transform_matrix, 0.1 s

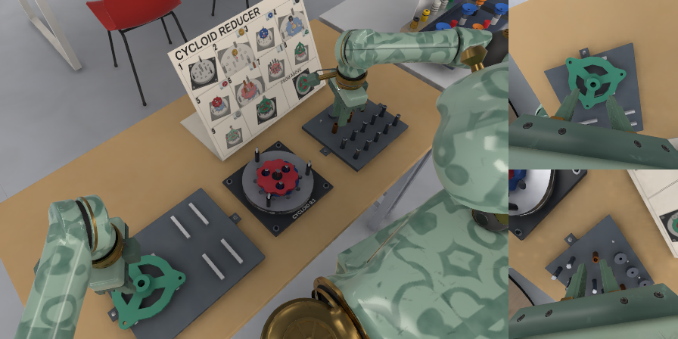R 505 -167 78, 0 0 -100, 98 -21 0, 25. L 358 430 116, 0 0 -100, 96 -29 0, 50. Base. Camera 66 308 754, 50 -25 -83, -48 -88 -2
right matrix: 0.215 0.977 -0.004 0.505 0.977 -0.215 -0.004 -0.167 -0.004 -0.003 -1.000 0.078; gripper: 0.025
left matrix: 0.295 0.956 0.004 0.358 0.956 -0.295 -0.002 0.430 -0.001 0.004 -1.000 0.116; gripper: 0.050
base: 0.000 0.000 0.000

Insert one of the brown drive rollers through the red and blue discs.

right matrix: 0.215 0.977 -0.004 0.505 0.977 -0.215 -0.003 -0.167 -0.004 -0.003 -1.000 0.078
left matrix: 0.295 0.956 0.007 0.357 0.956 -0.295 0.004 0.430 0.006 0.005 -1.000 0.116
